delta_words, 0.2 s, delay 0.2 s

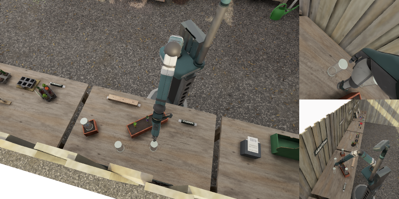R 69 1183 332, 0 100 0, -25 0 -97, 50, tips 15 2 124, 15 92 125, 6 43 74. Base. Camera 1376, 2 89 46, 100 -2 0

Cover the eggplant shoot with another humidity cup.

R left 9 down 26 near 51 tipaway 0 open 1t500500500i500500500m500500500 B500500500
